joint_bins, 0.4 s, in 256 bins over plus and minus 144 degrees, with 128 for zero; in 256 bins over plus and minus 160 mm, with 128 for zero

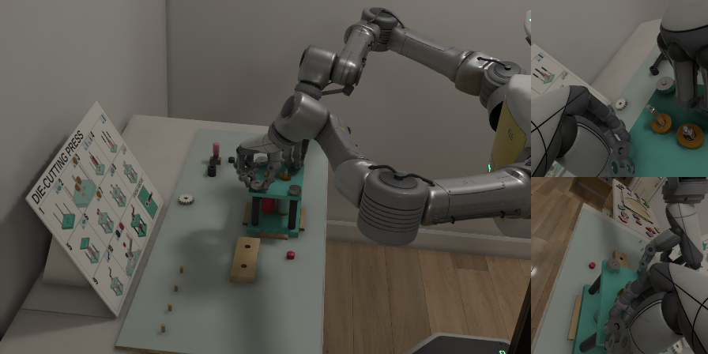R joints 84 58 -70 121 88 -53 15, 581 -45 140, -1 -1 -100, 38 93 -1, 21, tips 16 34 134, 26 72 136, 7 71 135, -11 44 69. L joints 86 55 -77 115 65 -63 58, 664 74 140, -1 1 -100, -88 47 1, 22, tips 16 -33 134, 26 -70 136, 7 -72 136, -11 -43 71. Torso joints 586. Base. Camera 562 1414 958, 6 -86 -51, -99 -10 5

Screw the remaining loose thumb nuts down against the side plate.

127 123 127 135 105 107 177 12 128 131 127 128 126 127 128 126 128 128 128 126 127 126 134 116 160 131 71 12 128 122 125 128 131 127 128 131 127 128 128 126 128 128 128 128
